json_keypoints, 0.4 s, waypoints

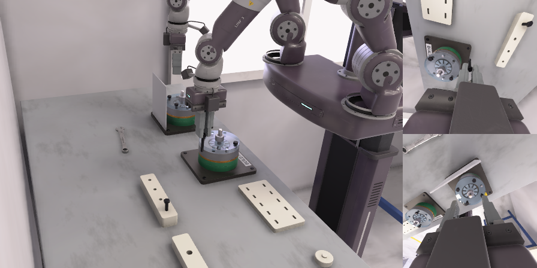R 348 -379 1053, 0 0 -100, -33 -94 0, 56. L 414 -7 1009, 1 0 -100, 100 2 1, 12. Base. Camera 844 872 1527, -38 -79 -47, -91 41 6
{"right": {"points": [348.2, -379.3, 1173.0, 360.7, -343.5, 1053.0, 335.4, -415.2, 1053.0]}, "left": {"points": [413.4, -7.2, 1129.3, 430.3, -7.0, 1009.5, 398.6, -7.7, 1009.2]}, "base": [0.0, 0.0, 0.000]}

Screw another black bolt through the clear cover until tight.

{"right": {"points": [348.1, -379.0, 1172.9, 360.6, -343.4, 1052.9, 336.1, -415.3, 1053.0]}, "left": {"points": [372.9, -29.8, 1131.3, 381.5, -24.8, 1011.3, 365.3, -36.5, 1011.3]}, "base": [-0.1, 0.2, 0.000]}
